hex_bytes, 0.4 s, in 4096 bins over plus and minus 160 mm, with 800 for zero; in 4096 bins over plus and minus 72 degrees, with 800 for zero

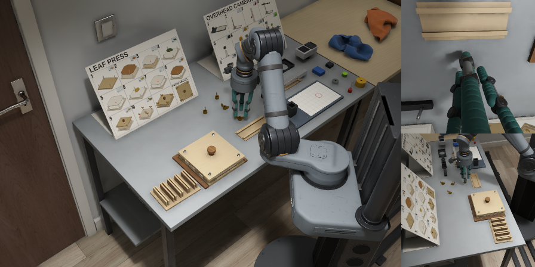R 172 1212 1331, 1 100 1, -13 1 -99, 31. Base. Camera 2057, 1 71 71, 100 -1 0

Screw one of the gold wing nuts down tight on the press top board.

7E37ED8A68007FF7D1C11800800800
